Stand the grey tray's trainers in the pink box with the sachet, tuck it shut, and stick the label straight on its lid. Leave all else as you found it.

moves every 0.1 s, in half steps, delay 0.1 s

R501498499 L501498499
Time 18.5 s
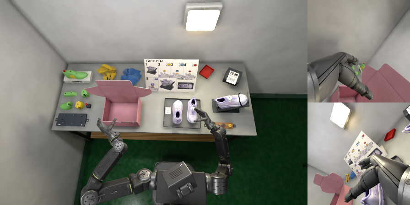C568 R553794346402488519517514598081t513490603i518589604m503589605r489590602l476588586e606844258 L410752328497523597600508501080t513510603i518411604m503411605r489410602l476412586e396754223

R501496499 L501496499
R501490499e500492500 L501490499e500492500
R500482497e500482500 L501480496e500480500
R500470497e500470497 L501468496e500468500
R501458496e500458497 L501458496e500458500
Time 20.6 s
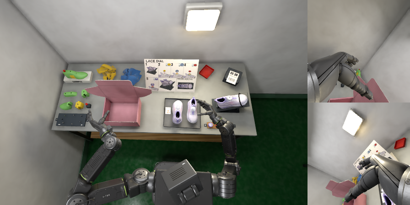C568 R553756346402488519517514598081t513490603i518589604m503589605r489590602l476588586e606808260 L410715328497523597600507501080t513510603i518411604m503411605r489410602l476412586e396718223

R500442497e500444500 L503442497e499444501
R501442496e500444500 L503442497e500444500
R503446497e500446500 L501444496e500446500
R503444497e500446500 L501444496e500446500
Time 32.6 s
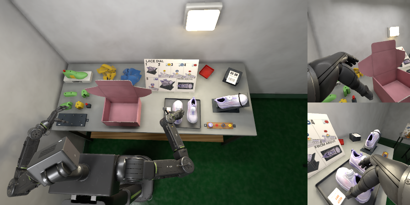C568 R520806357488582556599503516077t513495605i518584605m503584605r489585602l476584587e523759257 L339760339565570530496542409080t513510603i518411604m503410605r490410602l476412586e297751233

R523492475524520499500e492508469
hold
hold
hold
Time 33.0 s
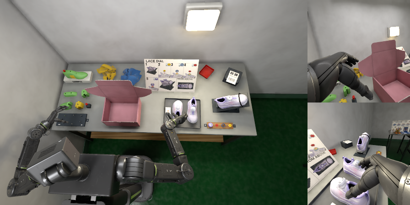C568 R525804352498572569600500503077t513495605i518584605m503584605r489585602l476584587e522760250 L339760339565570530496542409080t513510603i518411604m503410605r490410602l476412586e297751233

R500498497500502500500
hold
hold
hold
R499518504493500499500
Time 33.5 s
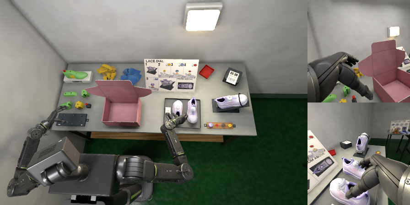C568 R526804352499572570600500501077t513495605i518584605m503584605r489585602l476584587e521760250 L339760339565570530496542409080t513510603i518411604m503410605r490410602l476412586e297751233

R498538510486502497500
R497566520476504495500
R497586525470506495500
R497588525473504495500e460536559
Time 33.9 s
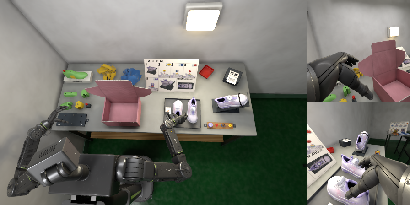C568 R526810354501576565600499500077t513495605i518584605m503584605r489585602l476584587e519763253 L339760339565570530496542409080t513510603i518411604m503410605r490410602l476412586e297751233

R497578523483502497500t500502500i500497500m500497500r500497500l501487504e464528549
R498558516490502498500t500508500i500491500m500492500r500492500l501481504
R498542510t500511500i500488500m500488500r500488500l500486503
R499524504t500511500i500488500m500488500r500488500l500492501
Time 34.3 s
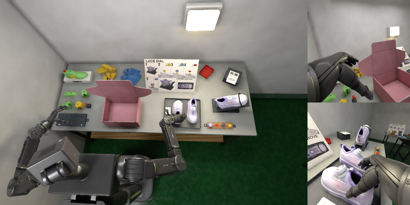C568 R525824358503583555600497498071t513497605i518580605m503581605r490582602l477573591e513769262 L339760340565570530496542409080t513510603i518411604m503410605r490410602l476412586e297750233

R500512500500500500500t500510500i500488500m500488500r500488500l500495500
Rt500498500i500488500m500488500r500488500
Rt500505500i500499500m500501500r500496500l500501500
Rt500519498i500497499m500500499
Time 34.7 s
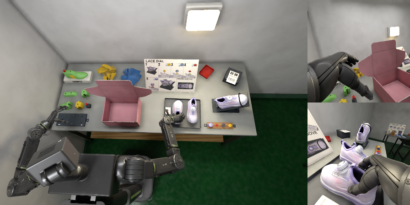C568 R525826358504584554600497498051t514504605i518566605m503568606r489568602l477566591e511770263 L339760339565570530496542409080t513510603i518411604m503410605r490410602l476412586e297750233

Rt500533495i500494499m500499499r500499500
Rt501532495i499489498m500494499r500495499
Rt501532494i499483497m500489498l500497500
R504496499m500488498
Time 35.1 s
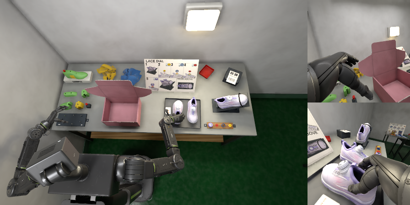C568 R525826358503584554600497498048t514507605i518567605m503570605r489569603l477568592e511770263 L339760339565570530496542409080t513510603i518411604m503410605r490410602l476412586e297750233

R504484499
R500462497503498500500t500532493
R494434494507492501500m501491498r501494499l500498500
R487406490511482503500e551456464
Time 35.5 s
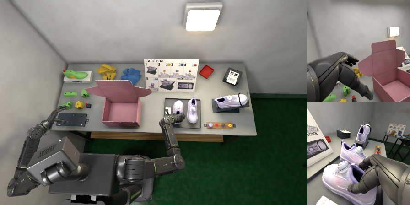C568 R525824358504584554600497498047t515507605i517565605m503568605r489568602l477566591e512769263 L339760340565570530496542409080t513510603i518411604m503410605r490410602l476412586e297750233

R479382484518470504500e568434450
R459376484520458506500e574420447
R438386488521446507500
R412406493517438509500
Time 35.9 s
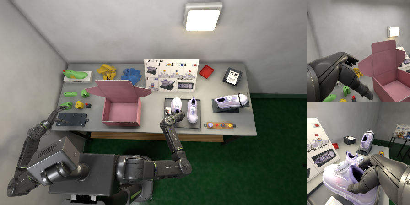C568 R522807357494579561599499512047t515507605i517565605m503568605r489568602l477566591e521760255 L339760339565570530496542409080t513510603i518411604m503410605r490410602l476412586e297751233

R388428497514428509500
R370444501513424507500e534442498
R359456504511422506500t498532493l501498500e525456514
R357464508510424504500e515472530
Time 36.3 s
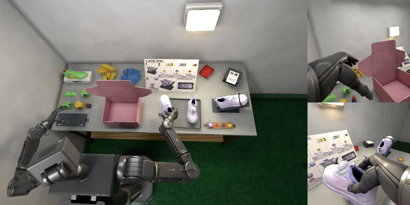C568 R505794357467573560588500548047t515507605i517565605m503568605r489568602l477566591e529749251 L339760339565570530496542409080t513510603i518411604m503410605r490410602l476412586e297751233

R358472513506430503500e505492542
R358476518504436501500e494510557
R357484525504440499500e481526569
R354488531503446497500e468536582
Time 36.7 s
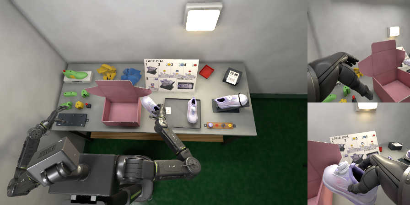C568 R480789358445571545562499578047t515507605i517565605m503568605r489568602l477566591e530747258 L339760339565570530496542409080t513510603i518411604m503410605r490410602l476412586e297751233

R353492535501450496500
R352494538500452494500
R351496539501454493500
R351496539501454493500
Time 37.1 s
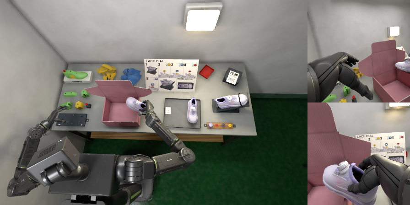C568 R456789364436572528537497593047t515507605i517565605m503568605r489568602l477566591e524754272 L339760340565570530496542409080t513510603i518411604m503410605r490410602l476412586e297750233

R351496539501454493500
R365496534500458494500
R387496527500466494500e437500587
R421496519501476496500
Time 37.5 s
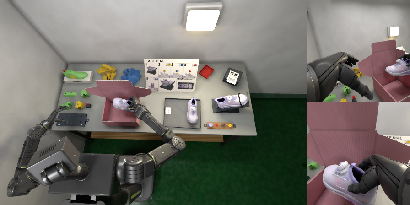C568 R432789370434575511512496599047t515507605i517565605m503568605r489568602l477566591e512759289 L339760340565570530496542409080t513510603i518411604m503410605r490410602l476412586e297750233

R456496509t497532493l499498500
R483496503500494500500
R496496499
hold
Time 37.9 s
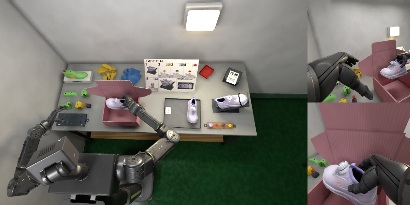C568 R422789372435576504502496600047t514507605i517565605m503568605r489568602l476566591e506759296 L339760340565570530496542409080t513510603i518411604m503410605r490410602l476412586e297750233

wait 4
R501496496
hold
hold
hold
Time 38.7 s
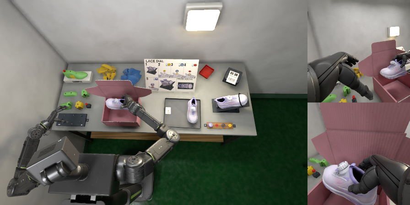C568 R422789372435576504502496600047t513507605i517565605m503568605r489568602l476566591e506759296 L339760340565570530496542409080t513510603i518411604m503410605r490410602l476412586e297750233

R500512500
R501530501501500499500
R501554504500500497500
R501574507500500494500
R500586508500500494500
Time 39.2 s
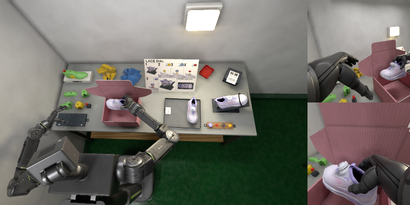C568 R421793373435576504501496600047t513507605i517565605m503568605r489568602l476566591e505760296 L339760340565570530496542409080t513510603i518411604m503410605r490410602l476412586e297750233

R500592508500500494500
R501592507500500494500
R501588507500500494500
R501578507500500494500
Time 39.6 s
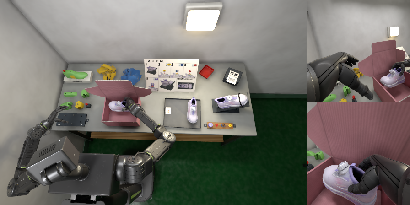C568 R421808375438578503501497600047t513507605i517565605m503568605r489568602l476566591e500764296 L339760340565570530496542409080t513510603i518411604m503410605r490410602l476412586e297750233

R501568504t499532493i501485497m500491498l501497500
R501554504
R501544501
R501532499
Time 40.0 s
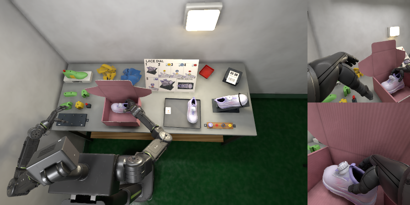C568 R421821376440580503501497600047t513507605i518564605m503568605r489568602l477566591e495767296 L339760340565570530496542409080t513510603i518411604m503410605r490410602l476412586e297750233

R501522499
R501512499
hold
hold
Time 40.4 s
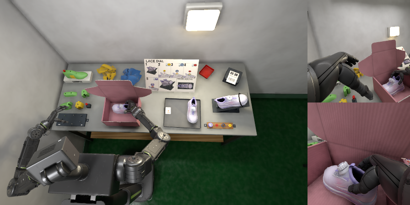C568 R421826376440580503501497600047t513507605i519564605m503568605r489568602l477566591e493768296 L339760340565570530496542409080t513510603i518411604m503410605r490410602l476412586e297750233

hold
hold
Rt500517498i499493499m500495499r500497500l500498500
Rt499500500i500499500m500499500r500499500l500500501
Rt500499500i500501500m500501500r500501500l500501500
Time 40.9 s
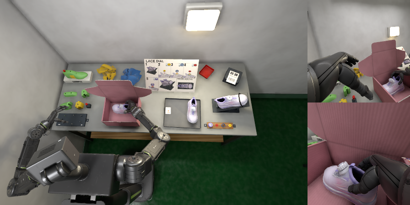C568 R421826376440580503501497600048t514506605i518564605m503568605r489568602l477566591e492768296 L339760340565570530496542409080t513510603i518411604m503410605r490410602l476412586e297750233

Rt500499500i500502500m500502500r500502500l500502500
Rt500499500i500503500m500503500r500503500l500503499
Rt500498500i500504500m500504500r500504500l500504500
Rt500495500i500510500m500508500r500508500l500508500
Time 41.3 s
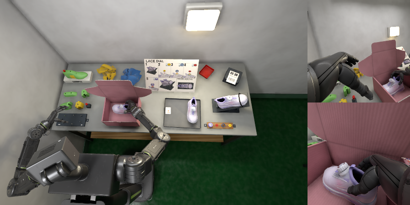C568 R421826376440580503501497600052t513503605i518567605m503570605r489570602l477568591e493768296 L339760339565570530496542409080t513510603i518411604m503410605r490410602l476412586e297750233

Rt500497500i500509500m501506500l500510499
Rt500499500l500507499
Ri499503500r501501500
Rt500502500
hold
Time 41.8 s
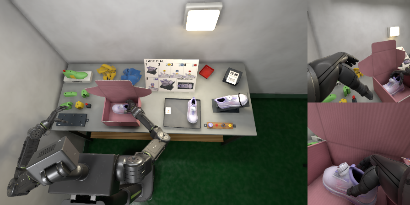C568 R421826376440580503501497600063t513501605i518577605m504576605r489577602l477579590e493768296 L339760340565570530496542409080t513510603i518411604m503410605r490410602l476412586e297750233

hold
R503480497e511492506
R503458497
R501430496
R503410494t499497500i500503500m500504500r500503500l500502499
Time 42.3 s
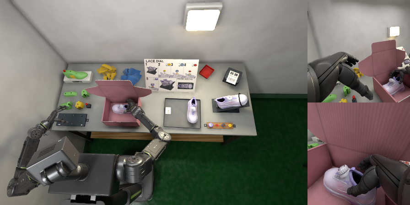C568 R421822376440580503501497600062t513502605i517577606m504576605r490577602l477579590e494767296 L339760340565570530496542409080t513510603i518411604m503410605r490410602l476412586e297751233

R514400492500504500500t499493500i500507500m500508500r500507500l500505497
R531404489499508501500r500507500
R569424485496520504500l500504498
R608446479493532510500l500500501e574476447
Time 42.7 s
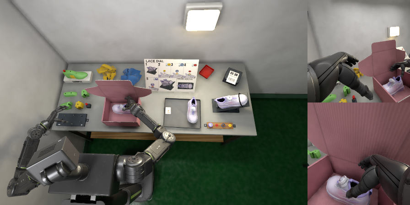C568 R424806375440580505504497600076t512495605i517584606m504584605r490584602l477583588e500764296 L339760340565570530496542409080t513510603i518411604m503410605r490410602l476412586e297751233

R645464473491544511500l500499501e586474427
R664472471490550513500l500500501
R669478469489552511500
R666480469489552511500
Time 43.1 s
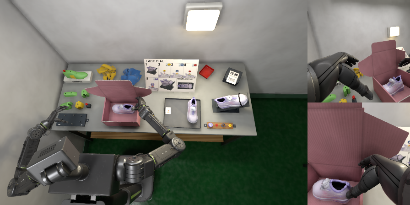C568 R447800372438577516529503596077t512495605i517584606m504584605r490584602l477583589e513760285 L339760339565570530496542409080t513510603i518411604m503410605r490410602l476412586e297751233

R666482472490552510500
R666486475493554510500e559446431
R667492479494556508500
R667498485496560507500
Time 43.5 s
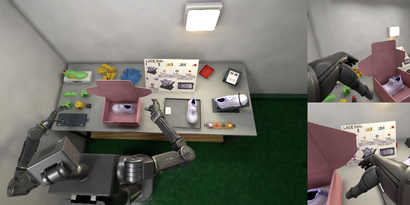C568 R475797368441574531555510583077t512495605i517584606m504584605r490584602l477584588e525753272 L339760339565570530496542409080t513510603i518411604m503410605r490410602l476412586e297751233

R670508491499564504500
R671514495501566501500
R671518498503568500500e505498473
R667520499504568499500e497506483
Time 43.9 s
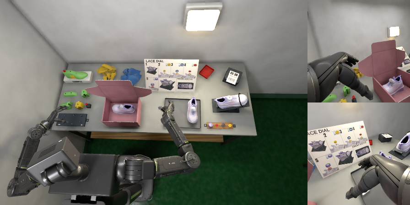C568 R503798367453573549580513558077t512495605i517584606m504584605r490584602l477584588e530747264 L339760340565570530496542409080t513510603i518411604m503410605r490410602l476412586e297751233

R668522500503568497500
R668524500503570497500
R667524502503570497500
R660522500503566497500e477534528
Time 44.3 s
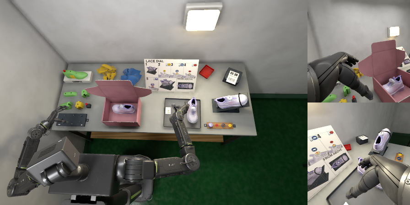C568 R531801369475572564596512524077t512495605i517584606m504584605r490584602l477584588e529749262 L339760339565570530496542409080t513510603i518411604m503410605r490410602l476412586e297750233

R636520499501558499500e477528534
R608516498501546499500e480522534
R568510498501532499500
R534506498
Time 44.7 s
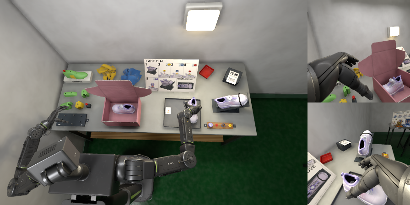C568 R553804369496572570599511494077t512495605i517584606m504584605r490584602l477584588e526753266 L339760340565570530496542409080t513510603i518411604m503410605r490410602l476412586e297750233

hold
hold
hold
hold
R501518504494498500500
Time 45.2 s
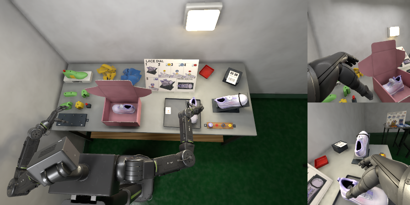C568 R556805369500571570599511489077t512495605i517584606m504584605r490584602l477584588e524755268 L339760339565570530496542409080t513510603i518411604m503410605r490410602l476412586e297750233

R501538510487496501500
R501566518477494503500
R501584524472494503500
R503586525475494503500
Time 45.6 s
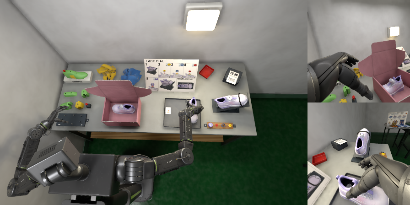C568 R557810371498576565599511490077t512495605i517584606m504584605r490584602l477584588e522756272 L339760339565570530496542409080t513510603i518411604m503410605r490410602l476412586e297750233

R500578523482496501500t501503500i500498500m500497500r500497500l500487504
R498560516t501508500i500492500m500492500r500492500l500482504
R498542510t500511500i500489500m500488500r500488500l500481503
R500524503t500511500i500490500m500488500r500488500l500493501
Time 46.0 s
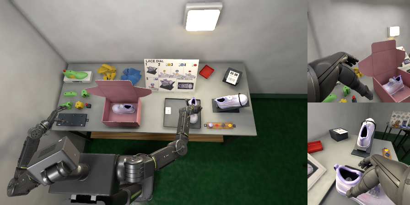C568 R557824375495583556599511492071t513498605i517581606m504581605r490581602l477573591e514760284 L339760340565570530496542409080t513510603i518411604m503410605r490410602l476412586e297750233

Rt500511500i500490500m500488500r500488500l500499500
Rt500499500i500489500m500488500r500488500l500501500
Ri500490500m500499500r499500500
Rt499512499i500499499m500499499r500499500
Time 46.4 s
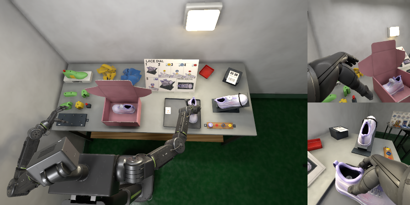C568 R557827375496583555599511492052t513504605i517568606m504569606r490569602l478567592e512760287 L339760339565570530496542409080t513510603i518411604m503410605r490410602l476412586e297750233

Rt500528497i500498499m500499499r500499500l500499500
Rt501536494i500493499m500495499r500497499
Ri500490499m500493499l500498500
R501496499t500533493i500486498m500489498l500497500
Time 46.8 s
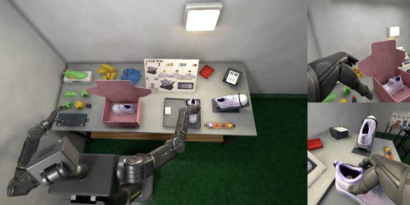C568 R556827375496583555599511492050t514506604i518567605m504569605r489570602l477568592e512760287 L339760339565570530496542409080t513510603i518411604m503410605r490410602l476412586e297750233

R501486499m500488498
R499464499501498501500r501495500
R490438496504492501500l500496500e541480459
R473412493508482503500i499485497
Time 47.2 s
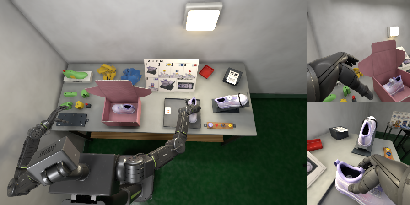C568 R557825376496583555599511492048t514508605i518567605m503569605r489570602l477567591e513760286 L339760340565570530496542409080t513510603i518411604m503410605r490410602l476412586e297750233

R453394487514472506500
R429392485517462506500
R405406483514454506500
R381424485511450506500
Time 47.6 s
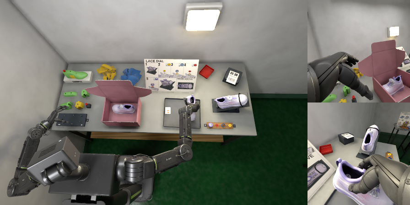C568 R550810374487579560599513505047t513508605i517567605m503569606r490569602l477564591e523754274 L339760339565570530496542409080t513510603i518411604m503410605r490410602l476412586e297751233

R363442483507446504500e536456457
R352452483504446504500e529460469
R347458481503444503500e521466479
R346460480501444504500e516474487
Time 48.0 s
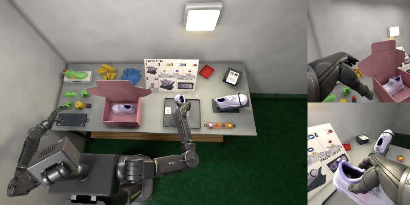C568 R529799372469576557593513533047t513508605i517567605m503569606r490569602l477564591e529748265 L339760340565570530496542409080t513510603i518411604m503410605r490410602l476412586e297751233

R346460480503444503500e511480497
R346462480503446503500e506488506
R346466480501448501500
R347470481501450501500
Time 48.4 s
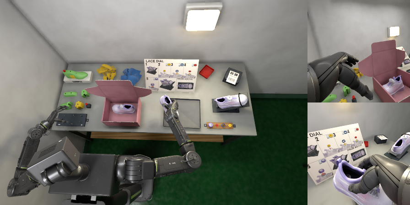C568 R504793369452575546579514560047t513508605i517567605m503569606r490569602l477564591e531745264 L339760339565570530496542409080t513510603i518411604m503410605r490410602l476412586e297751233

R349474480500450500500
R350480481500452497500
R350484481499456496500
R350490481500460494500t499531493r500495499
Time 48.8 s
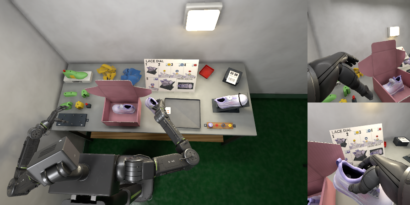C568 R479789366442575531560513579047t513508605i517567605m503569606r490569602l477564591e529748268 L339760340565570530496542409080t513510603i518411604m503410605r490410602l476412586e297750233

R352494483500462494500e451546556
R352496483499462493500e446544562
R352498483499462493500e438542566
R352496483499462493500
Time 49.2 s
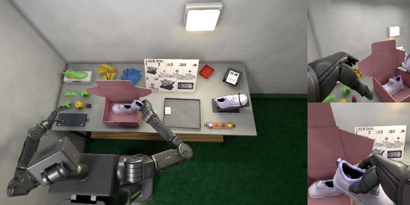C568 R454789363440578517541512590047t513508605i517567605m503569606r490568602l477564591e521756277 L339760340565570530496542409080t513510603i518411604m503410605r490410602l476412586e297751233

R353498481499462493500
R353498481497462491500
R355498483499464490500
R367496484500466492500
